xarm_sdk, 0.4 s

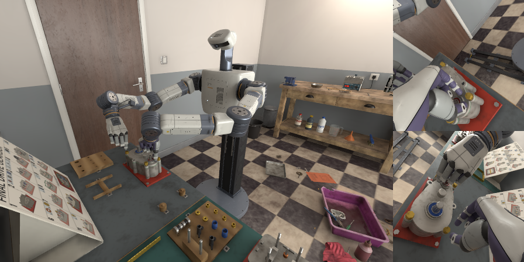R 688 -65 962, -1 0 -100, 16 99 0, 7, tips 15 31 124, 16 62 125, 7 44 74, -10 40 66, -21 39 59. L 617 76 942, -1 0 -100, 36 93 0, 7, tips 15 -31 124, 16 -62 125, 6 -44 74, -10 -40 66, -21 -39 60. Base. Camera 971 697 1379, -64 -65 -41, -72 70 1
right.set_servo_cartesian([687.7, -64.7, 962.4, -179.9, -0.3, 170.8])
right.set_gripper_position(61)
right.move_thumb(15.0, 31.0, 124.3)
right.move_index(15.5, 62.1, 125.4)
right.move_middle(6.6, 43.7, 74.3)
right.move_ring(-9.8, 40.0, 65.7)
right.move_little(-21.2, 39.0, 59.5)
left.set_servo_cartesian([617.3, 76.3, 941.7, -180.0, -0.4, 159.0])
left.set_gripper_position(60)
left.move_thumb(14.8, -31.2, 124.2)
left.move_index(15.5, -62.1, 125.1)
left.move_middle(6.5, -43.9, 74.5)
left.move_ring(-9.9, -40.3, 66.2)
left.move_little(-21.4, -39.2, 60.0)
base.move(0.0, 0.0, 0.0)

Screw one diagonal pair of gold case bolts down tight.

right.set_servo_cartesian([686.0, -63.8, 964.3, -179.9, -0.2, 170.8])
right.set_gripper_position(59)
right.move_thumb(15.7, 30.8, 124.1)
right.move_index(14.9, 62.1, 125.4)
right.move_middle(6.5, 43.6, 74.3)
right.move_ring(-9.9, 40.2, 66.4)
right.move_little(-21.3, 39.0, 60.2)
left.set_servo_cartesian([609.4, 80.3, 965.2, -180.0, -0.2, 159.0])
left.set_gripper_position(59)
left.move_thumb(15.0, -31.1, 123.8)
left.move_index(15.3, -61.7, 125.5)
left.move_middle(6.4, -43.8, 74.4)
left.move_ring(-10.0, -40.4, 66.2)
left.move_little(-20.9, -39.2, 60.4)
base.move(0.1, 0.0, 0.0)
